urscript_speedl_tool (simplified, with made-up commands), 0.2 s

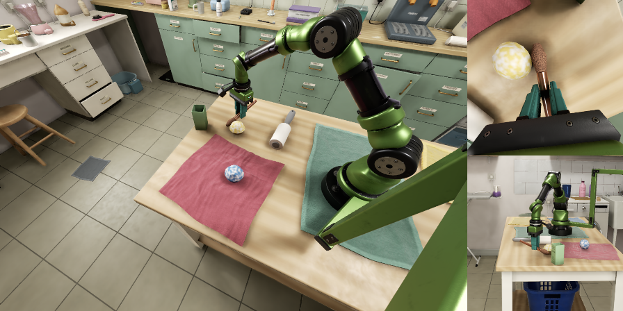R 32 494 616, 1 100 0, -64 1 77, 21. Camera 539, 0 80 60, 100 0 0

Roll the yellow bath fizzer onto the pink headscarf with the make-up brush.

speedl(in_tool([-0.006, 0.039, -0.025, -0.01, -0.06, -0.05]), a=5)
rq_move(255)
